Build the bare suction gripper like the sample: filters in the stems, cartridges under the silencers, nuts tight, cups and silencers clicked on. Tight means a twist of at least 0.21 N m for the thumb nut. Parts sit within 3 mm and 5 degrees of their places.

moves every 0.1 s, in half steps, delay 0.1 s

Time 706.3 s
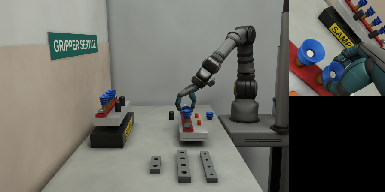C511 R544570537500600500401500510028t512517604i521558605m504558605e622494589

Rt500499500i500501500m500501500
Rt500499500i500501500m500501500
Rt500498500i500502500m500502500
Rt500498500i499502500m500502500
Rt500495500i499505500m500505500
R498500502t500493500i499510500m501510500
Rt500495500i500507500m501508500
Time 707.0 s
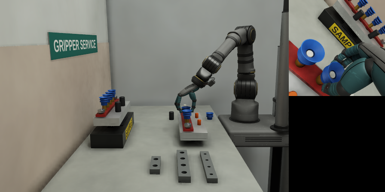C511 R545570537500600500401500510038t512513605i520563605m504563606e622494589

hold
R500498502t501499500i500501500
R500484504t501495500i500505500m501505500
R500468504
R498446508500502502500
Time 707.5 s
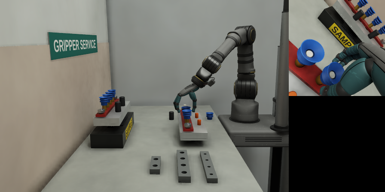C511 R545569537500600500401500510052t513507605i520572606m505572606e623494590

R493430514500504502500
R481422537502506504500e505500536
R466424563502508504500e503502540
R453440586502510504500
R446456600502512504500
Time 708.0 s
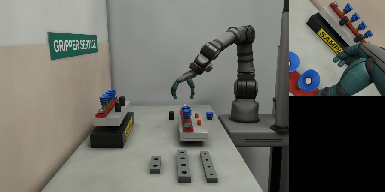C511 R540553545498600500401498514057t513504605i520574605m505574606e624494598

R442474608502512504500
R440484612504510506500
R440494612504510506500
R442500612502510506500
R442506612502510504500
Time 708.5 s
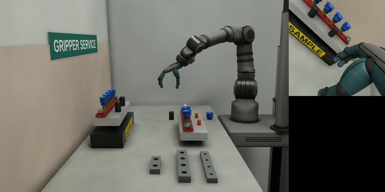C511 R527548570494600503403494522057t513504605i520574605m505574606e625495601

R440508612502510506500
R440512610502512506500
R440518610502512506500
R442520610502510504500
R442520610504510506500
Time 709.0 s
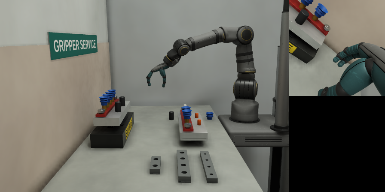C511 R514551595491600504405490531057t513504605i520574605m505574606e620494593

R440520610504510508500
R438526612504512508500
R438530610502512506500
R440534610502510506500
R442536608502510506500
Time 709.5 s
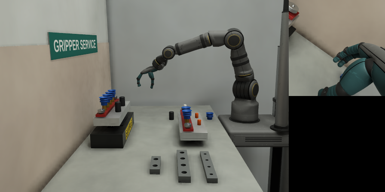C511 R500556620488599507409486538057t513504605i520574605m505574606e602500584

R444540608502510506500
R444542604502510506500
R444544604502510506500
R444546602502510506500
R444550600500510506500
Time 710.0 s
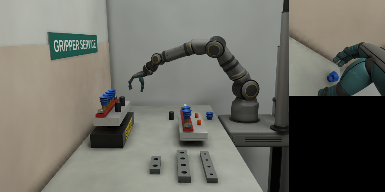C511 R487565645485598511413482545057t513504605i520574605m505574606e584511594

R446556596500510506500
R449560592502510508500
R457562576502510508500
R466560561502510508500
R477552539500510506500
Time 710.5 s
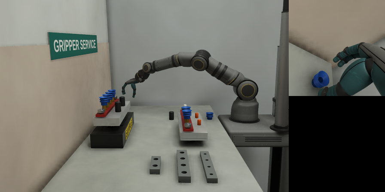C511 R476578666482597513417477552057t513504605i520574605m505574606e572528607

R485544523502510506500
R492526510
hold
hold
hold
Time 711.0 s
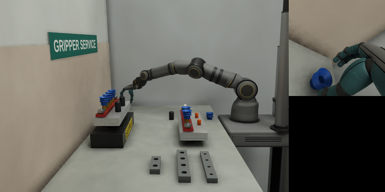C511 R473585670479597515421474556057t513504605i520574605m505574606e569533608

hold
hold
R502500498
hold
R502500498
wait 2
R492502508t500503500i500498500m500497500
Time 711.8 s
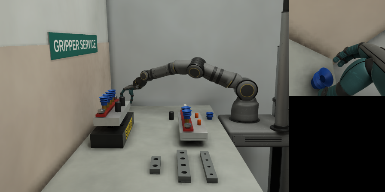C511 R473585670479597515421474556057t513504605i520574605m505574606e570533608

R485508515t500505500i500496500m500495500
R487522514500502500500i500496500m500495500
R494530506t500504500i500496500m500495500
R500534502t500504500i500495500m500494500
R500534500t500504500i500495500m500494500
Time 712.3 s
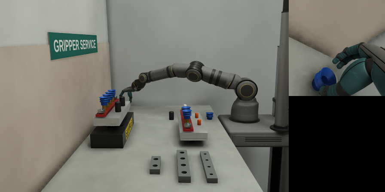C511 R471590672479597515421474556045t513510605i520568605m505567606e568538610

R502528500t500504500i500495500m500494500
R500520500t500504500i500495500m500494500
Rt500504500i500495500m500494500
Rt500504500i500494500m500494500
Rt500499500i500494500m500499500
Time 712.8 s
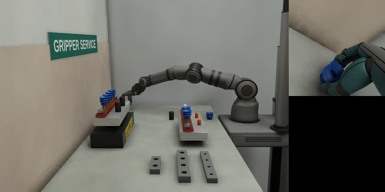C511 R471594672479597515421474556033t513514605i520561606m505559606e568540610

Ri500497500
Rt500510498i500496499m500494498
Rt501520496i499493498m500490496
Rt501516497i499495498m500492497
R502496500t501518496i499494498m499492497
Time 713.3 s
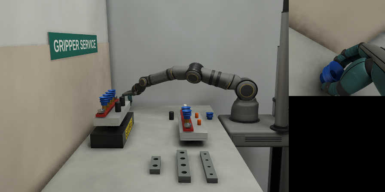C511 R471594672479597515421474556028t513516604i520558605m506557605e568540610

R502480500i499493498m499492497
R500462500t501518496i499492498m499490497
R500448500
R500448500t501518496i499491498m500490497
R500464500t501518495
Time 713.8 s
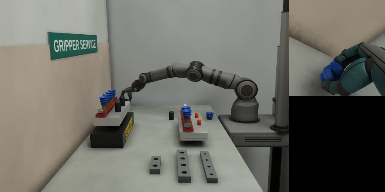C511 R472586672479597515421474556024t513519604i520556605m505555605e568537610

R500482500t501519495i499491498m500490496
R500494502
hold
hold
B499500500
